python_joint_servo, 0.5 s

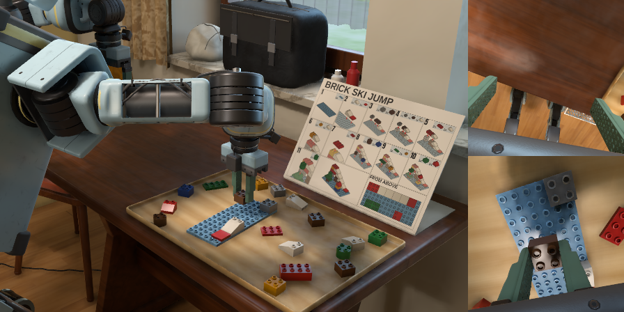R joints -37 111 45 111 90 -66 46, 444 -403 64, 1 0 -100, -13 -99 -1, 30. L joints 129 20 -85 106 102 -96 87, 431 31 245, 0 0 -100, 0 -100 0, 110. Torso joints 380. Base. Camera -590 -1144 711, 74 55 -39, 60 -80 2
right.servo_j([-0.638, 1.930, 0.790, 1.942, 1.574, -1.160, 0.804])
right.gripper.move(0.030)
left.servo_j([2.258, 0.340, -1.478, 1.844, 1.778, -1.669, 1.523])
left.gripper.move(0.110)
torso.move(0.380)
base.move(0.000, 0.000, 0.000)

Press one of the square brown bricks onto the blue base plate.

right.servo_j([-0.580, 1.767, 0.738, 2.017, 1.492, -1.213, 0.690])
right.gripper.move(0.000)
